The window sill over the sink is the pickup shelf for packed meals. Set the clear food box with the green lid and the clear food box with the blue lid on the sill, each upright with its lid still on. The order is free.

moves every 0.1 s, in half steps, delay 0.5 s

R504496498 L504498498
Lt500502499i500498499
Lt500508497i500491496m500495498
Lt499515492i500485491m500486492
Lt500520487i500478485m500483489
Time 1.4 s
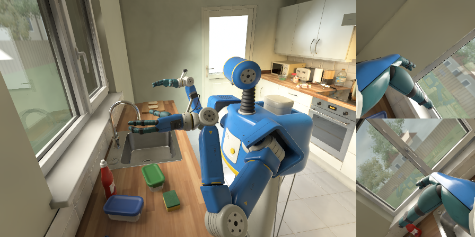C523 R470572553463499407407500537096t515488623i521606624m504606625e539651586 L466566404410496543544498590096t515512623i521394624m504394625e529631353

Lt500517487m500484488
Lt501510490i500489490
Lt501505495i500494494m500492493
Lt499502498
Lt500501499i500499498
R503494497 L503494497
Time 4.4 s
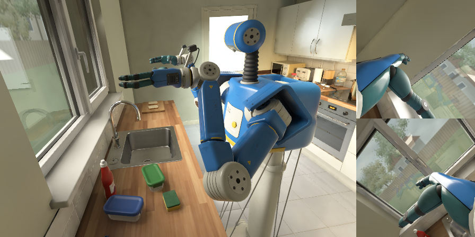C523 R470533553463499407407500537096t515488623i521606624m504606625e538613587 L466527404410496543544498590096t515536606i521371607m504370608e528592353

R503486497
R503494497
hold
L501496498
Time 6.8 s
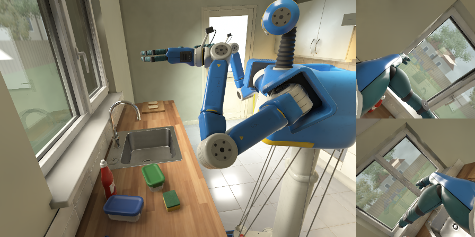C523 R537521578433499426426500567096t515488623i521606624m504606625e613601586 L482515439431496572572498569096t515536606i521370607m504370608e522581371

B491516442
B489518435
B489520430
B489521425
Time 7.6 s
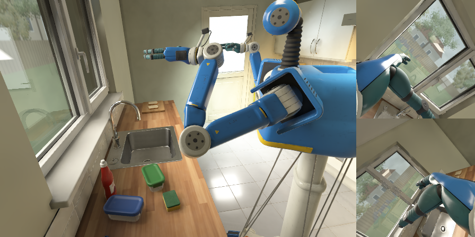C523 R571522585417499445445500583096t515488623i521606624m504606625e647601573 L484516463450496587587498550096t515536606i521370607m504370608e507581386

B488523420
B488523422
B488521426
B489520429
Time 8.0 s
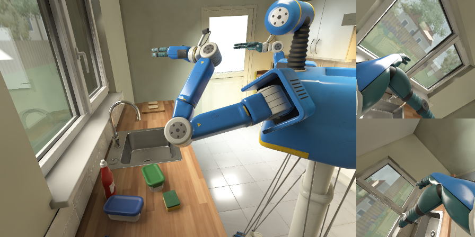C523 R605522583406499465465500594096t515488623i521606624m504606625e676601553 L492516485472496596596498528096t515536606i521370607m504370608e497581404

B490519434
B491516442
B492514448
B493512455
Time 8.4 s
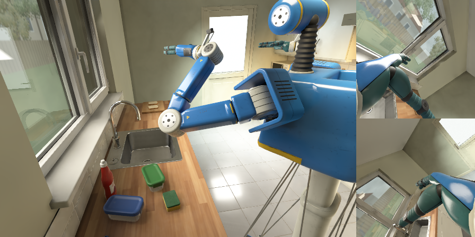C523 R635522573401499486486500599096t515488623i521606624m504606625e701601526 L504515502493496600600498507096t515536606i521370607m504370608e490581425

B494510464
B495508472
B497505482
B499502492
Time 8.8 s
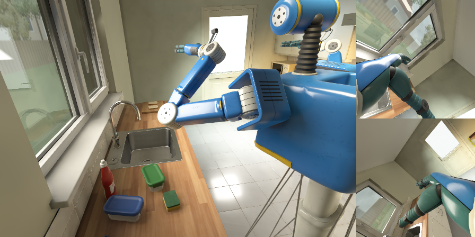C523 R664522557400499509509500600096t515488623i521606624m504606625e715601500 L520516517516496599599498484096t515536606i521370607m504370608e489581442

hold
hold
hold
hold
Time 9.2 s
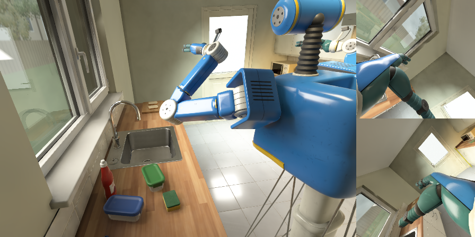C523 R677522546402499521521500598096t515488623i521606624m504606625e721601484 L529516523527496596596498473096t515536606i521370607m504370608e490581453

hold
hold
hold
hold
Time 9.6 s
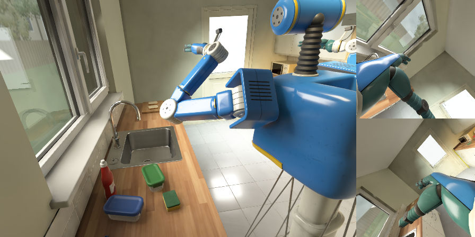C523 R678522545402499522522500598096t515488623i521606624m504606625e722601482 L530516524528496596596498471096t515536606i521370607m504370608e490581454

L481512497
L463530498497498500500
L444546498496496499500
L433556496493496499500
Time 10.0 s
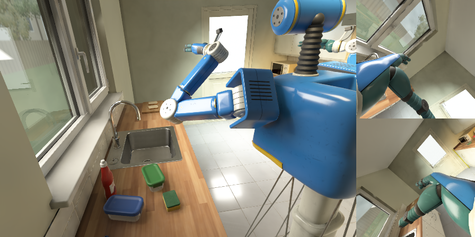C523 R679522545402499522522500598096t515488623i521606624m504606625e722601482 L530516524528496596596498472096t515536606i521370607m504370608e490581454

L423566496490496497500e487550422
L419570495488494498500e490544419
L420572493488492498500e496540421
L421574492486492498500
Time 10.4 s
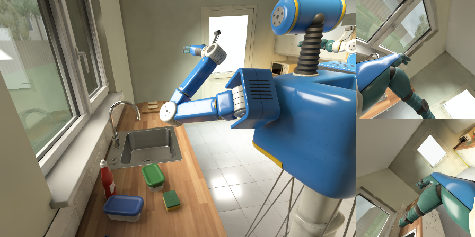C523 R679522545402499522522500598096t515488623i521606624m504606625e722601482 L528518525528496596596498472096t515536606i521370607m504370608e489584450

L424574488484492497500
L426576485484490497500
L429576482483490499500e505522434
L431576479483490499500e504516436
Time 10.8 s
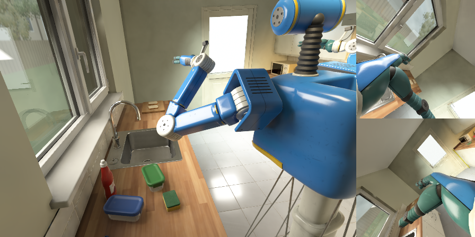C523 R678522545402499522522500598096t515488623i521606624m504606625e722601482 L512532525525503597597495475096t515536606i521370607m504370608e487594435

L432576475483490499500e506514437
L435580469483490499500e510516438
L439580464481490497500e512514439
L442580460481490497500e513510441
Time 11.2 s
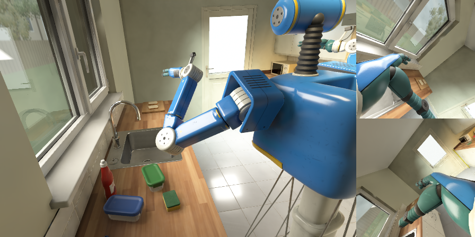C523 R678522545402499522522500598096t515488623i521606624m504606625e722601482 L498546523520512597598492480096t515536606i521370607m504370608e487601420

L448578454481488497500e516508440
L454578446481488497500e519508440
L460578438481490497500e521508437
L467576433481490497500e523506435
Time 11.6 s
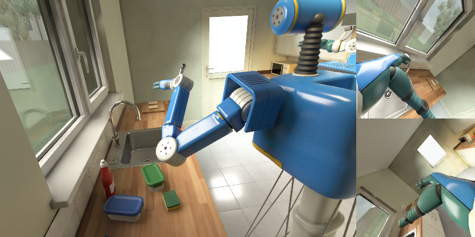C523 R678522545402499522522500598096t515488623i521606624m504606625e722601482 L482565518513525596599489489096t515536606i521370607m504370608e489605407

L475574427480490499500
L483570423481490497500
L492568415481490497500
L498562412481490497500e539496428
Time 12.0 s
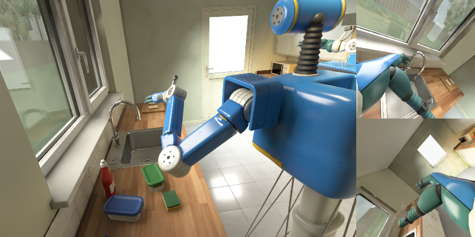C523 R678522545402499522522500598096t515488623i521606624m504606625e722601482 L471583509507537593599486499096t515536606i521370607m504370608e492607394

L502560410481490497500e543492427
L505560410481490497500e548492430
L508562413483490499500e554492433
L506564414483492499500e557492435
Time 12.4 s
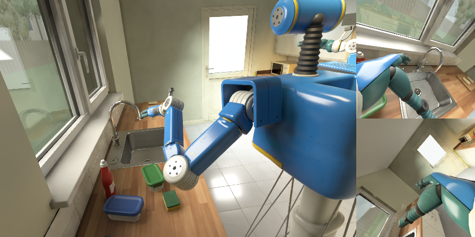C523 R678522545402499522522500598096t515488623i521606624m504606625e722601482 L465599495501549587599485507096t515536606i521370607m504370608e498608380

L504568417486492498500e558492439
L501572420486492498500e558492447
L500580425487492497500e557494454
L498582433488494498500e552498465
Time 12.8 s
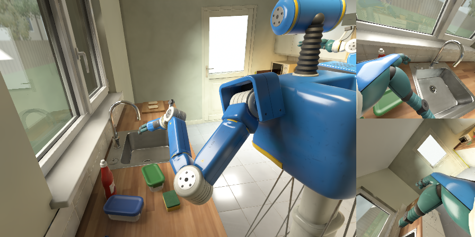C523 R678522545402499522522500598096t515488623i521606624m504606625e722601482 L465613477496560580597485516096t515536606i521370607m504370608e508607365

L495584449490494499500e542508481
L493582468490496499500e531516497
L491570489e515522513
L491552505498498499500e504522517
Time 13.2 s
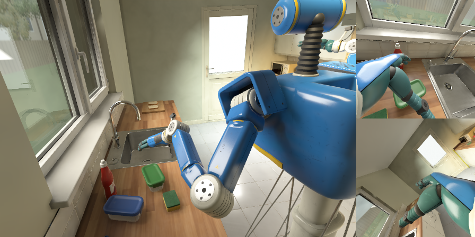C523 R678522545402499522522500598096t515488623i521606624m504606625e722601482 L466627459492569572596486524096t515536606i521370607m504370608e520606352

L494530508e500516513
Le499506507
hold
L500498497
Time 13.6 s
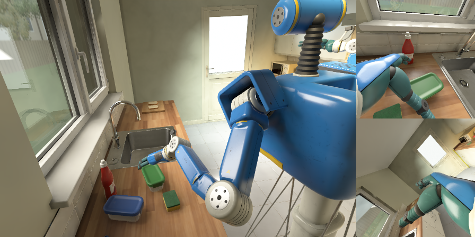C523 R678522545402499522522500598096t515488623i521606624m504606625e722601482 L465645449490574567595487528096t515536606i521370607m504370608e529607348

hold
L498508506
L493524518
L487544534
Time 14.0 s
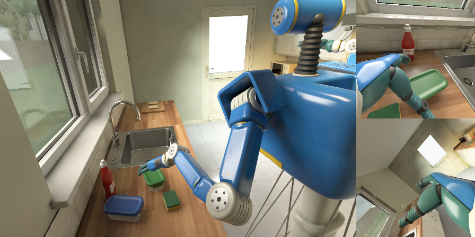C523 R678522545402499522522500598096t515488623i521606624m504606625e722601482 L464652450490574566595487529096t515536606i521370607m504370608e529610350

L484558547499500502500
L483562551
L489562551e489540556
L494552545
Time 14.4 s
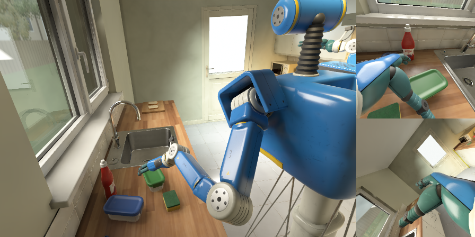C523 R678522545402499522522500598096t515488623i521606624m504606625e722601482 L464653450490574566595487529096t515536606i521370607m504370608e529611351

L499538536
L502522523
L504508508
hold
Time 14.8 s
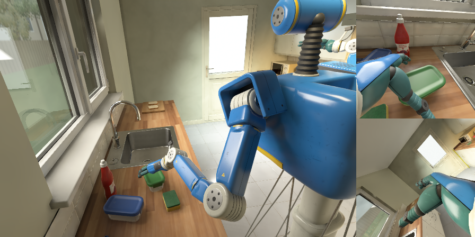C523 R678522545402499522522500598096t515488623i521606624m504606625e722601482 L461664459490575566595487529096t515536606i521370607m504370608e528619360

hold
hold
hold
hold
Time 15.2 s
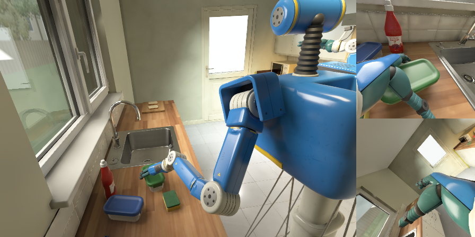C523 R678522545402499522522500598096t515488623i521606624m504606625e722601482 L460673467490575566595487529096t515536606i521370607m504370608e527624369

L500496497
L498496496
hold
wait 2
Lt492494506
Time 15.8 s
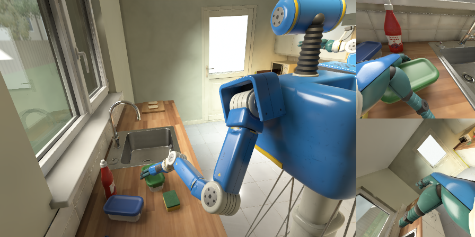C523 R678522545402499522522500598096t515488623i521606624m504606625e722601482 L460673467490575566595487529096t515536606i521370607m504370608e527625369

Lt493485512
Lt493485511
Lt493484509
Lt494472509
Lt494471507
Lt497471505
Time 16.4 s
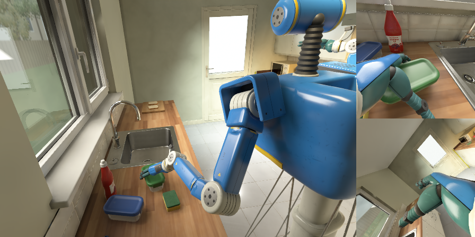C523 R678522545402499522522500598096t515488623i521606624m504606625e722601482 L460673467490575566595488529096t512534609i521370607m504370608e527624369

Lt502472503
Lt506472502
Lt508473500
Lt505472497
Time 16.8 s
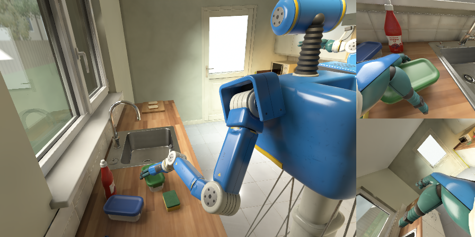C523 R678522545402499522522500598096t515488623i521606624m504606625e722601482 L460673467490575566595488529096t503509622i521370607m504370608e527624369

Lt500471494
Lt500472493
Lt499475493
L500492497t498481496i499507506
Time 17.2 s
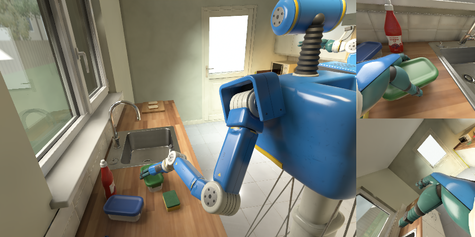C523 R678522545402499522522500598096t515488623i521606624m504606625e722601482 L460673467490575566595488529096t504480627i521368605m504368607e527624369

L500478497t498487498
L500458497
L500434497e479480488
L500422497e473476485
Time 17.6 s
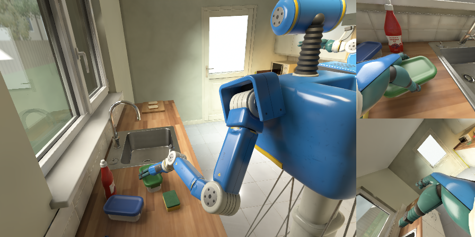C523 R678522545402499522522500598096t515488623i521606624m504606625e722601482 L460673467490575566595487529091t503469625i522363601m504363605e527624369

L501422498e475478489
L501434498e480484493
L500460500
hold
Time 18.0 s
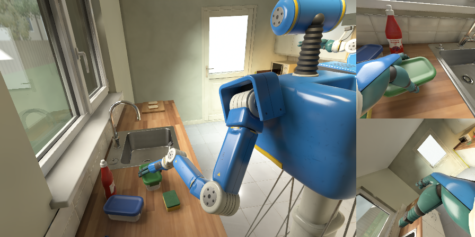C523 R678522545402499522522500598096t515488623i521606624m504606625e722601482 L460667467490575566595487530092t498470625i522364602m504363604e527624368

hold
L500498497500500500500
hold
L500492497
